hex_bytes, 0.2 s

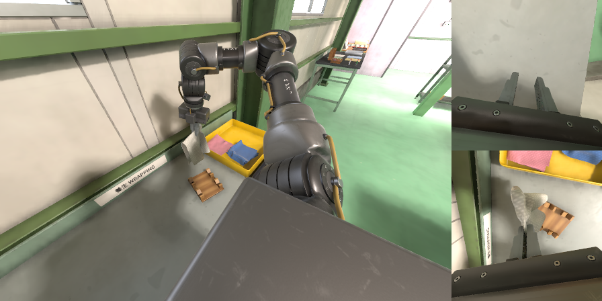R -132 377 537, -11 99 7, 96 13 -25, 3. L -497 442 -229, -1 100 0, -87 0 -50, 31. Base. Head -58 42. Camera 624, 0 67 74, 100 0 0

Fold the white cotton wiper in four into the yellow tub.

97485380684F814892FE6800800800800800800B8A800800800800800
